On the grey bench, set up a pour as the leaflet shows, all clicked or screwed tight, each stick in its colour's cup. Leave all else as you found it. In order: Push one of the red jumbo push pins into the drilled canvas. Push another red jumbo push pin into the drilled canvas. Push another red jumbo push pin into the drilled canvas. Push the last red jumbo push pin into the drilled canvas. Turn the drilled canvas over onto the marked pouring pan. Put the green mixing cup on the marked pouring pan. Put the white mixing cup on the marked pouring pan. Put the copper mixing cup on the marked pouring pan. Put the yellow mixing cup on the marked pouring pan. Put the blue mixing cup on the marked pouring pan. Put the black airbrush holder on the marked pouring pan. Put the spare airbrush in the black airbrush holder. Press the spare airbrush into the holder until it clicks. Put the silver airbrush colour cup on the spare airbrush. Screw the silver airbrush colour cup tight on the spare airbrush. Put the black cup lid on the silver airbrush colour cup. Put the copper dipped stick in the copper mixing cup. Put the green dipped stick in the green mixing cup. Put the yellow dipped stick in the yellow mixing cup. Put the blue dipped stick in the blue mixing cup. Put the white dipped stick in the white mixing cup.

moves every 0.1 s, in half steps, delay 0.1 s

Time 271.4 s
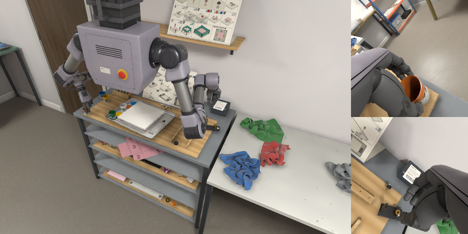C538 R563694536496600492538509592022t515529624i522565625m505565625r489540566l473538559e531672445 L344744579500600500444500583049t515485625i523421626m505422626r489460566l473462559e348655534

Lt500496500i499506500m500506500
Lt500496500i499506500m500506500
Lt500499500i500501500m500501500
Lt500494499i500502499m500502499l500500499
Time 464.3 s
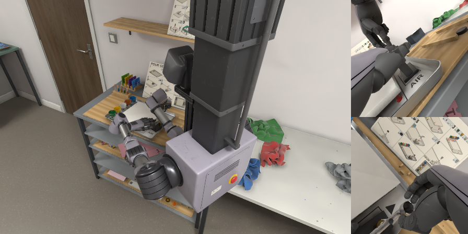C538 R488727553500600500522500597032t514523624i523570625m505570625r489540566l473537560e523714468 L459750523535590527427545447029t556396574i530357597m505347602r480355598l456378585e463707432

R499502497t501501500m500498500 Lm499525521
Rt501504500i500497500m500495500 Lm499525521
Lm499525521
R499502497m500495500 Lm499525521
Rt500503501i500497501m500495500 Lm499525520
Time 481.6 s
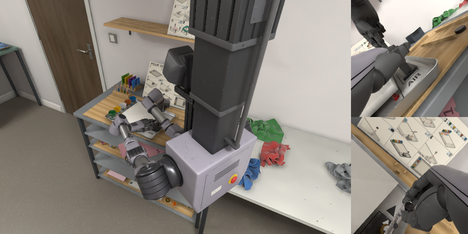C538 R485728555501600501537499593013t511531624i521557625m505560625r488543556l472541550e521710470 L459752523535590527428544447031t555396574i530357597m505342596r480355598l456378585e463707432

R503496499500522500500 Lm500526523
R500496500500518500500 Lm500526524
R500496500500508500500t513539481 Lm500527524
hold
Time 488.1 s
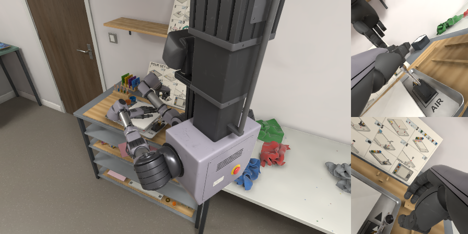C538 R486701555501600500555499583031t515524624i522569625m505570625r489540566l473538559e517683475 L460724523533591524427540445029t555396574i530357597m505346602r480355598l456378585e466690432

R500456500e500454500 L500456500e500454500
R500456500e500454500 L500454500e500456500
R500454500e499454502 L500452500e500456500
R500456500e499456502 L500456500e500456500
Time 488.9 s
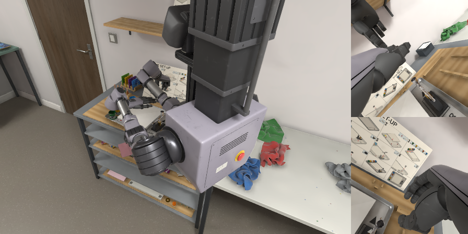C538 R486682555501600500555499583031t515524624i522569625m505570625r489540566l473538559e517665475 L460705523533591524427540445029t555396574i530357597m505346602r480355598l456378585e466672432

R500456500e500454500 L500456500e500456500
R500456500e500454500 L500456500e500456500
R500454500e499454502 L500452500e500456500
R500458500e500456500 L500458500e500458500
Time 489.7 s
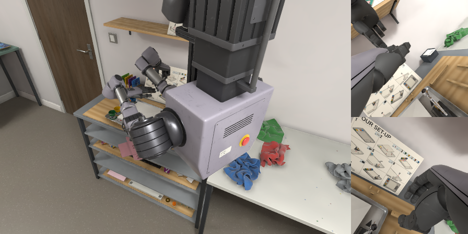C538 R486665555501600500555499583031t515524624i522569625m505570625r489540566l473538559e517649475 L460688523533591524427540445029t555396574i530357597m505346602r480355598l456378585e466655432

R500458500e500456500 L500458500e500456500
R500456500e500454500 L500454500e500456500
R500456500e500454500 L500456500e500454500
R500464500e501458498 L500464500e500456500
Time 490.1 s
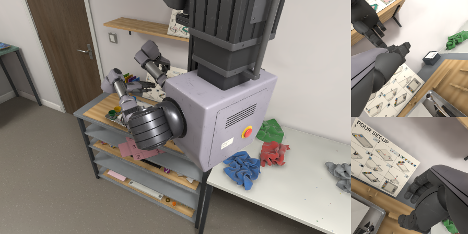C538 R486656555501600500555499583031t515524624i522569625m505570625r489540566l473538559e517640475 L460679523533591524427540445029t555396574i530357597m505346602r480355598l456378585e466646432

R500472500e501464498 L500472500e498460499
R500482500e501476498 L500480500e500474500
R501490498
hold
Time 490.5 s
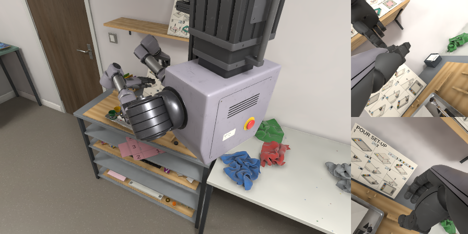C538 R485650555501600500555499583031t515524624i522569625m505570625r489540566l473538559e518632474 L460673523533591524427540445029t555396574i530357597m505346602r480355598l456378585e466638432

R500498500
hold
hold
hold
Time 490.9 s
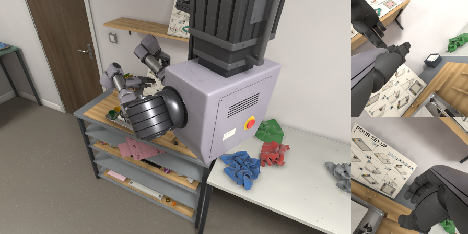C538 R486650555501600500555499583031t515524624i522569625m505570625r489540566l473538559e518632474 L460673523533591524427540445029t555396574i530357597m505346602r480355598l456378585e466639432

Lt507505503i500503504m500502501
Lt522527517i498513513m500510509r502516513l501504505
Lt518557536i497526522m500522517r506561522l507533519
Lt489582546i497527520m500537520r509596495l515571507
Lt443592534i497525514m500537514r507583458l516576475
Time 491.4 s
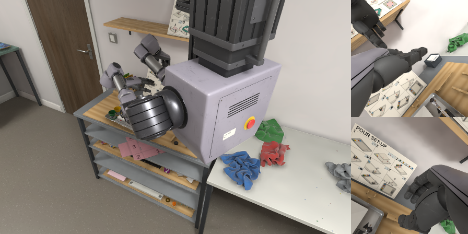C538 R486650555501600500555499583031t515524624i522569625m505570625r489540566l473538559e518632474 L460673523533591524427540445049t577432598i528374614m505362615r484394619l460397600e466639432

Lt447564516i498515507r503545451l510550457
Lt461536500l503516469
Lt485513497
Lt492505498r500500494l500500495
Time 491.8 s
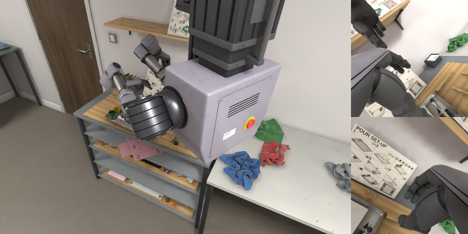C538 R486650555501600500555499583031t515524624i522569625m505570625r489540566l473538559e518632474 L460673523533591524427540445096t519511623i526394624m505393625r489460570l473463563e466639432

hold
Lr500500497
R510500494500496500500 L495512493497496501500t500492501i499508501m500504500
R527502482497486501500 L486536479495490502500t500488501i499512501m500508500
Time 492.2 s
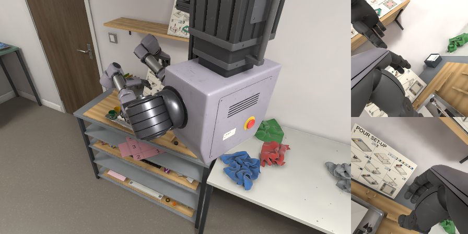C538 R486649555501600500555499584031t515524624i522569625m505570625r489540566l473538559e518633474 L459673523532592524427540445096t515511623i526396624m505394625r489460566l473462559e466639432

R547506470497476501500 L479564462493484501500t500486501i499513501m500510500
R560508463498468499500 L473580452490478502500t500488500i499511500m500511500
R567510458498464499500 L469588446487474503500t500489500i499510500m500511500
R568516456496464498500 L469588441487474504500t500489500i499511500m500511500
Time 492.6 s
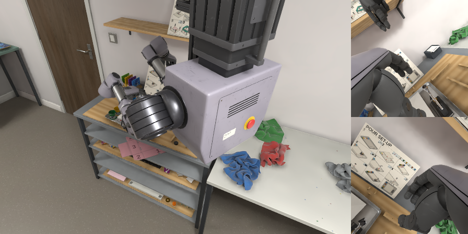C538 R496651549500600499539501592031t515524624i522569625m505570625r489540566l473538559e522643469 L455686515529593522434536434073t515496624i524410625m505406625r489460566l473462559e468648426

R568526456496462500500 L470586435488474505500t500489500i499511500m500511500
R569534457496462500500 L471584429488474505500t500495500i499507500m500511500
R569540457498462499500 L478580425488476505500t500496500i500505500m500511500
R569544457498462499500 L478576421486476506500t500497500i500504500m500505500
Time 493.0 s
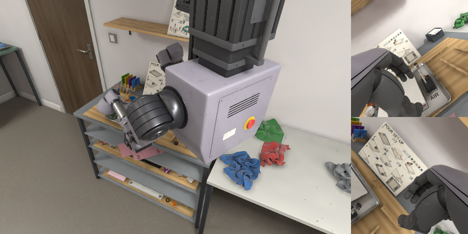C538 R512657539501600497510503599031t515524624i522569625m505570625r489540566l473538559e534659459 L448705499521596518448527419049t515485624i523422625m505421625r489460566l473462559e473663410

R568546456496464500500 L480572417487476507500m500505500
R569546457496464500500 L481568414487476507500t500497500
R569550457496462500500 L484564409486476509500i500501500m500502500r500500499
R569554457496462498500 L488558406486478509500t500493500i500504500m500503500r500500497l500500498
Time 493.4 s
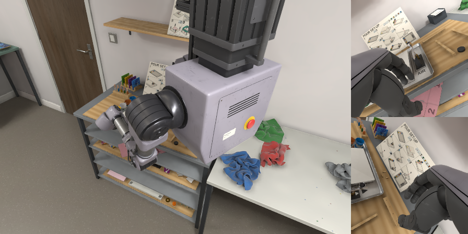C538 R524666531502600495487505599031t515524624i522569625m505570625r489540566l473538559e545668454 L444718484515598513460518410042t515482624i523425625m505425625r489460566l473462559e477670399

R569558457496462498500 L491554405488478510500t500499500i500501500m500500501r500499500l500500501
R567566458497464501500 L490548402488478510500t500498500i500501500m500501500r500500501l500500501
R565572457497466501500 L494540402488480510500t500502500i500498500m500499500l500500501
R561574460496468500500 L496532408490482511500
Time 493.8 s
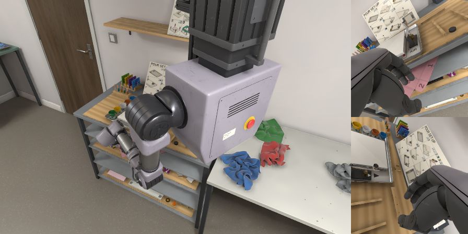C538 R540681521504600494458507591031t515524624i522569625m505570625r489540566l473538559e581677445 L442730461506600505476507403038t515479624i523427625m505427625r489460566l473462560e486677379

R554570465495470502500 L497524419491484509500
R550562469496472503500 L500520430492488507500
R537546476499480502500 L499514450495492506500
R517522489 L499508475
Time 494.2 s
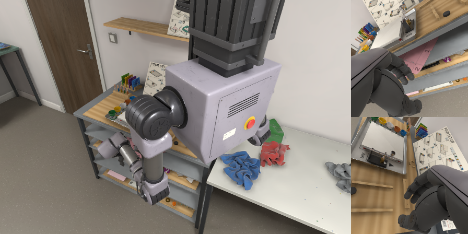C538 R550693514505600493442509581031t515524624i522569625m505570625r489540566l473538559e610672441 L442734446500600500485501401040t515481624i523426625m505426625r489460566l473462560e492679366

hold
hold
hold
hold
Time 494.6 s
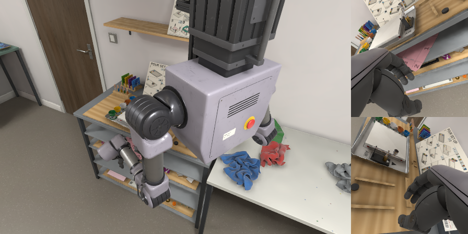C538 R550694514505600493441509580031t515524624i522569625m505570625r489540566l473538559e612672440 L441734445500600500485500401040t515481624i523426625m505426625r489460566l473462560e492679366

hold
B500500494
B500500485
B501501473
B502501462
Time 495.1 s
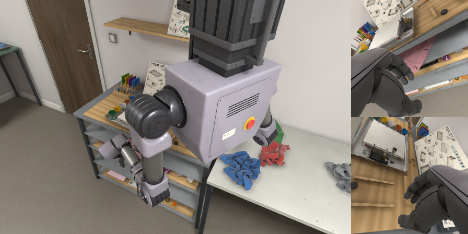C538 R555694514505600493444509583031t515524624i522569625m505570625r489540566l473538559e614672438 L443734449500600500481500402040t515481624i523426625m505426625r489460566l473462560e491679368

B502502451
R500500500 B502502441
B502502433
B502502426
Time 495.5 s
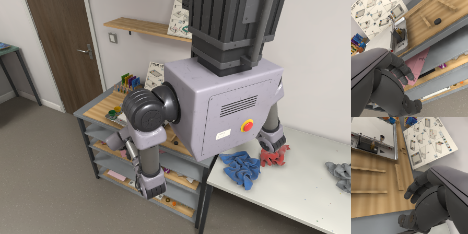C538 R571694511503600492456509589031t515524624i522569625m505570625r489540566l473538559e618672430 L451734462500600500468500405040t515481624i523426625m505426625r489460566l473462560e488679374

B503502422
B503502419
B503502416
B503502415
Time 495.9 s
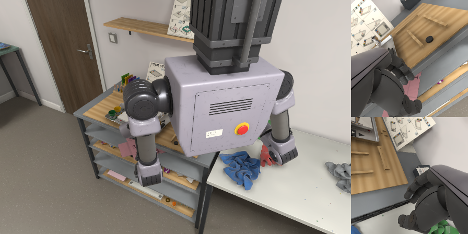C538 R596694502502600492477508597031t515524624i522569625m505570625r489540566l473538559e624672413 L468734481500600500448500415040t515481624i523426625m505426625r489460566l473462560e485679386

B503502417
B503502421
B502502425
B502502432
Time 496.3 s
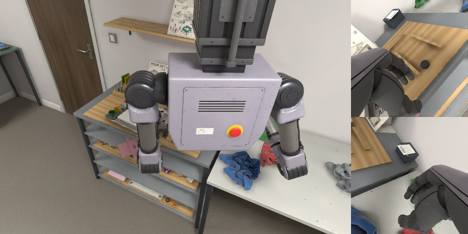C538 R619694487500600492500508600031t515524624i522569625m505570625r489540566l473538559e626672393 L491734496500600500429500429040t515481624i523426625m505426625r489460566l473462560e484679400

B502502440
B502502447
B501501457
B501501469
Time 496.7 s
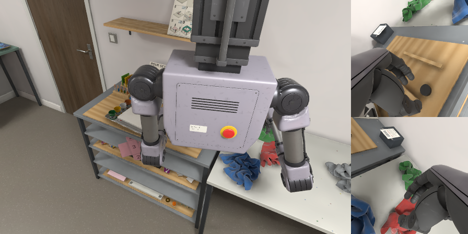C538 R634694471498600492518508598031t515524624i522569625m505570625r489540566l473538559e623672376 L509734503500600500418500443040t515481624i523426625m505426625r489460566l473462560e486679412

B501501480
B500500491
hold
hold
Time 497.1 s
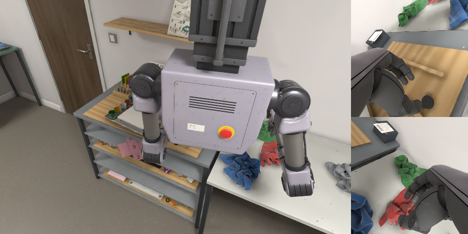C538 R637694468498600492522508597031t515524624i522569625m505570625r489540566l473538559e622672373 L513734505500600500416500446040t515481624i523426625m505426625r489460566l473462560e487679414

hold
hold
hold
L498522499
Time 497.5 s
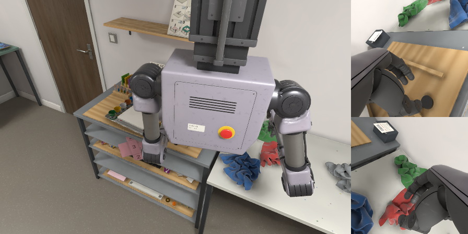C538 R637694468498600492521509597031t515524624i522569625m505570625r489540566l473538559e622672373 L513734504500600500416500446040t515481624i523426625m505426625r489460566l473462560e487679414

L494544499500498500500
L494556499
L494554499500498500500
L496548500500498500500
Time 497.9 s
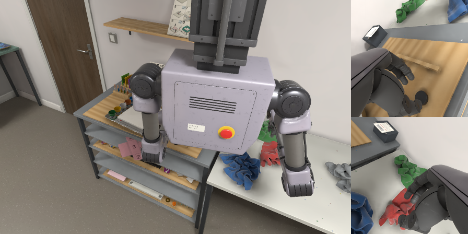C538 R637694468498600492521509597031t515524624i522569625m505570625r489540566l473538559e622672373 L512743504500600500416500445040t515481624i523426625m505426625r489460566l473462560e486679414

L496540498
L498532499
L500524500
L500514500
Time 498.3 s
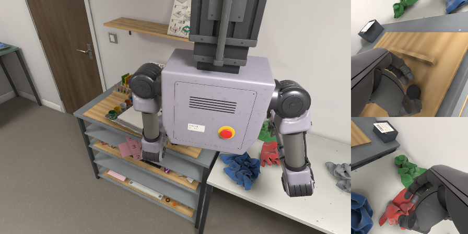C538 R637694468498600492521509597031t515524624i522569625m505570625r489540566l473538559e622672373 L512751504500600500417500445040t515481624i523426625m505426625r489460566l473462560e486679417

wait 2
Lt499497500i500503500m500503500
Lt499495500i500504500m500505500
hold
Li500505500m500505500
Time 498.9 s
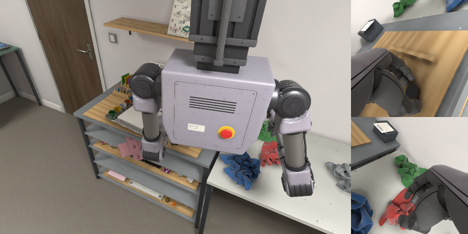C538 R637694468498600492521509597031t515524624i522569625m505570625r489540566l473538559e622672373 L512751504500600500417500444035t515479624i523429625m505430625r489460566l473462560e486679417

Lt500496500i500504500m500505500
Lt500496500i500505500m500505500
Lt500496500i500505500m500505500
Lt500495500i500505500m500505500
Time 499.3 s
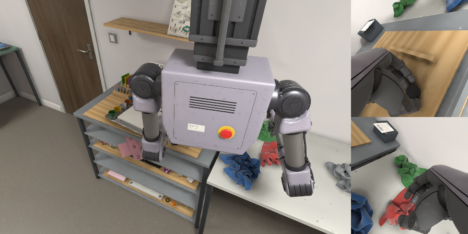C538 R637694468498600492521509597031t515524624i522569625m505570625r489540566l473538559e622672373 L512751504500600500417500444028t515478624i522433625m505436625r489460566l473462560e486679417

Lt500495500i500505500m500505500
Lt500499500i499505500m500499500
Li499505500m500499500
Lt500497499i500501499m500502499
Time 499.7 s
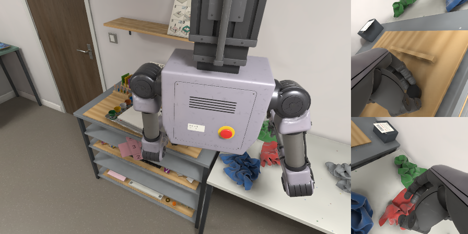C538 R637694468498600492521509597031t515524624i522569625m505570625r489540566l473538559e622672373 L512751504500600500417500444026t515478625i522437626m505437626r489460566l473462560e486679417

Lt500491499i500502499m500505499r500500499l500500499
Lt501486497i500503498m500506498r500500497l500500497
Lt501485497i500505499m500506498
Lr500500497
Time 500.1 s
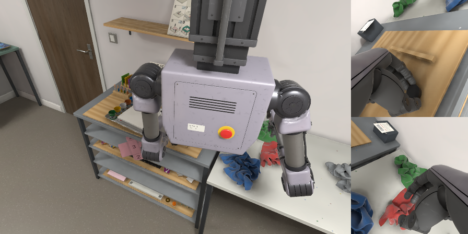C538 R637694468498600492521509597031t515524624i522569625m505570625r489540566l473538559e622672373 L511751504500600500417500444023t515476624i522438625m505439625r489460564l473462557e486679417

Lr500500497l500500498
Li500505498l500500498
Lr500500497l500500498
Lr500500497l500500498
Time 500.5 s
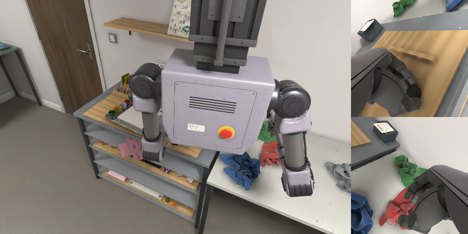C538 R637694468498600492521509597031t515524624i522569625m505570625r489540566l473538559e622672373 L512751504500600500417500444023t515476624i522438625m505439625r489460561l473462555e486679417

hold
L503494499r500499497l500499498
L501474498
L497452505
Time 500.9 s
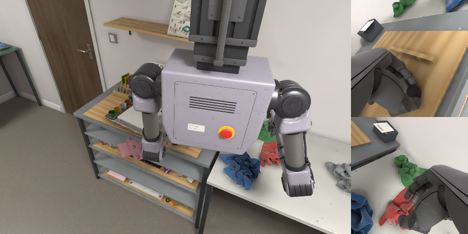C538 R637694468498600492521509597031t515524624i522569625m505570625r489540566l473538559e622672373 L512749504500600500417500444023t515476624i522438625m505439625r488459557l473462553e486679416

L492436512500496500500r500499499l500499499
L483432532500490500500
L473438556500484500500
L463446580500478500500m500506497r500499499l500499499
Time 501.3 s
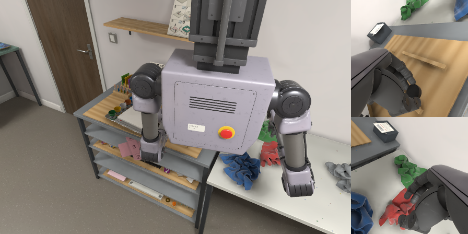C538 R637694468498600492521509597031t515524624i522569625m505570625r489540566l473538559e622672373 L509738508500600500419500441023t515476624i522438625m505439625r488458556l472461552e484679416

L459452587500474500500
L459454589500472500500
L456456590500472500500
L455454592500474500500
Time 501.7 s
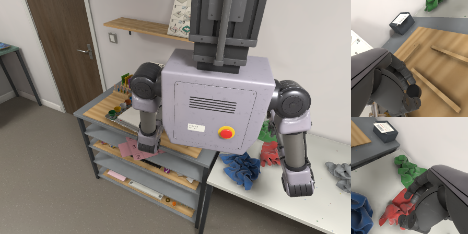C538 R637694468498600492521509597031t515524624i522569625m505570625r489540566l473538559e622672373 L500727528500600500433500425023t515476624i522438625m505439625r488457555l472460551e479676432

L456456590502474501500
L460458585502474501500
L466462575500476500500
L467464568500480500500
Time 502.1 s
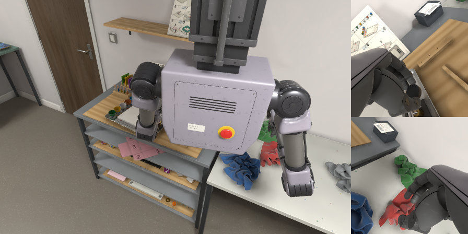C538 R637694468498600492521509597031t515524624i522569625m505570625r489540566l473538559e622672373 L492718545500600500448500415023t515476624i522438625m505439625r488457555l472460551e476672446

L471470560502482501500
L481480542502486501500
L493492519
hold
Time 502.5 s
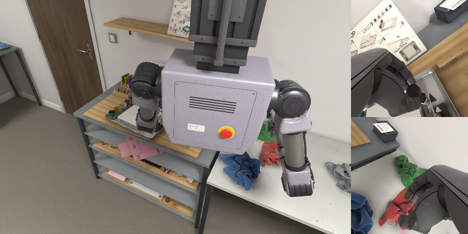C538 R637694468498600492521509597031t515524624i522569625m505570625r489540566l473538559e622672373 L487714554500600500456500410023t515476624i522438625m505439625r488457555l472460551e476669452

L498500499
hold
L500512500
L499536502
L499550502
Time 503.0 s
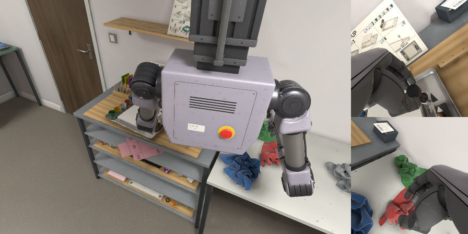C538 R637694468498600492521509597031t515524624i522569625m505570625r489540566l473538559e622672373 L487715555500600500456500410023t515476624i522438625m505439625r488457555l472460551e476668453

L499542502499500502500
L500530500
L500516500500500500500
L500510500
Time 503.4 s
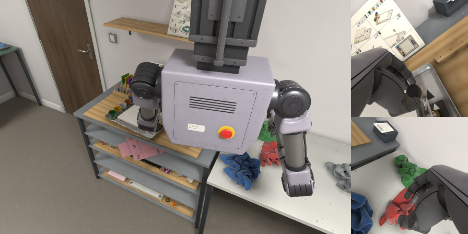C538 R637694468498600492521509597031t515524624i522569625m505570625r489540566l473538559e622672373 L487723555499600500456500410023t515476624i522438625m505439625r488457555l472460551e477668454

L498506504
hold
L497500501
L496500498
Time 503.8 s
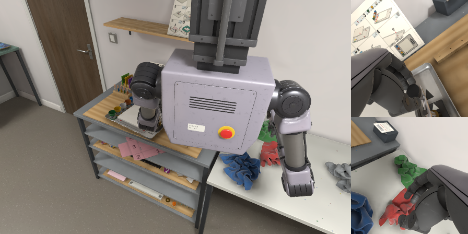C538 R637694468498600492521509597031t515524624i522569625m505570625r489540566l473538559e622672373 L487724555500600500456500410023t515476624i522438625m505439625r488457555l472460551e477668454

L498500495
L500502496
L504502497
L504502500
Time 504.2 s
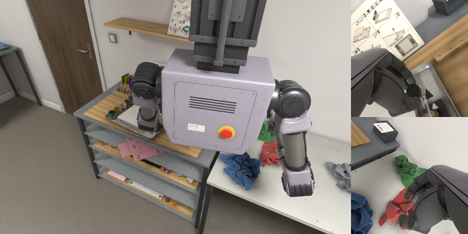C538 R637694468498600492521509597031t515524624i522569625m505570625r489540566l473538559e622672373 L487724555500600500456500410023t515475624i522437625m505438625r488457555l472460551e477668453

L503502504
L498502504
hold
L498500499
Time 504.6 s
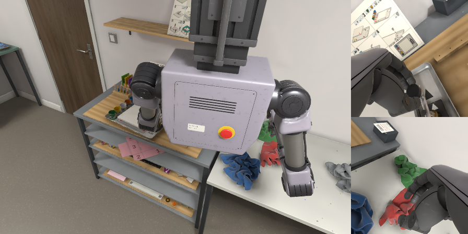C538 R637694468498600492521509597031t515524624i522569625m505570625r489540566l473538559e622672373 L487725555500600500456500410023t515475624i522437625m505438625r488457555l472460551e477668454

hold
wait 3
L498502499
hold
hold
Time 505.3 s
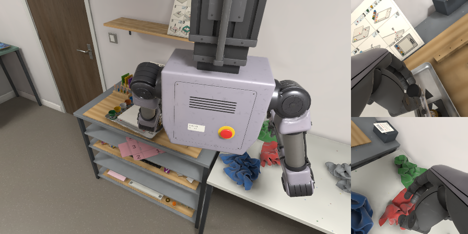C538 R637694468498600492521509597031t515524624i522569625m505570625r489540566l473538559e622672373 L487725555500600500456500410023t515475624i522437625m505438625r488457555l472460551e477668454

hold
L499498502t500494499i500503500m500504499
Lt500501500i500501500m500501500
Li500499500m500499500
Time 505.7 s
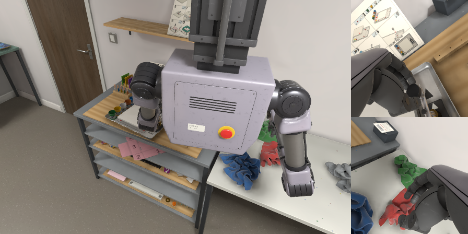C538 R637694468498600492521509597031t515524624i522569625m505570625r489540566l473538559e622672373 L487725555500600500456500410024t515476624i522437625m505438626r488457555l472460551e477668454

hold
Lt500500499i500499500m500499500
L500498500t500501500i500499500m500499500
L500494500t500505500i501494500m500495500r500500501
